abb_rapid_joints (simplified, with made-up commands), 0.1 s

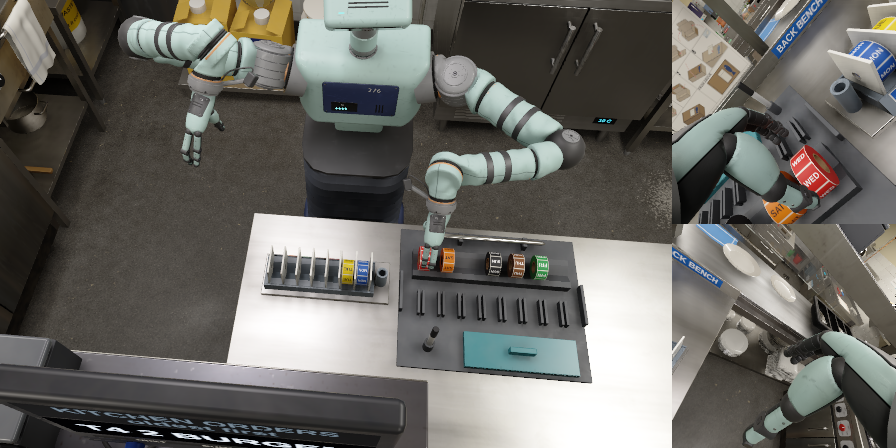R joints 131 95 -75 118 -131 131 -157, 397 -300 363, 0 0 -100, 92 -39 0, 81, tips 13 -10 103, 18 89 104, 3 90 105. L joints 75 71 -57 131 89 -101 107, 465 182 102, 0 0 -100, -100 1 0, 68, tips 13 1 105, 20 -79 105, 6 -79 105. Torso joints 231. Base. Camera 1071 10 1249, -50 -4 -87, -8 100 0
T_ROB_R: MoveAbsJ [131.4,94.9,-74.8,117.6,-130.8,130.7,-156.8], v10, fine, tool0;
T_ROB_R: g_MoveTo 80.6;
T_ROB_R: Set_thumb [12.6,-10.4,103.3];
T_ROB_R: Set_index [17.8,89.0,104.3];
T_ROB_R: Set_middle [3.4,89.6,105.3];
T_ROB_L: MoveAbsJ [75.1,71.4,-56.7,130.8,89.2,-100.8,107.5], v10, fine, tool0;
T_ROB_L: g_MoveTo 68.3;
T_ROB_L: Set_thumb [12.7,1.5,104.6];
T_ROB_L: Set_index [20.3,-79.5,105.4];
T_ROB_L: Set_middle [5.5,-79.4,105.3];
Set_torso [231.0];
Set_base [0.0,0.0,0.0];

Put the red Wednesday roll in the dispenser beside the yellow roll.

T_ROB_L: MoveAbsJ [74.3,71.0,-57.0,130.8,88.0,-100.5,107.6], v40, fine, tool0;
T_ROB_L: g_MoveTo 68.5;
T_ROB_L: Set_thumb [12.6,1.3,104.6];
T_ROB_L: Set_index [20.4,-79.3,105.4];
T_ROB_L: Set_middle [5.5,-79.6,105.3];
Set_base [0.0,0.1,0.0];
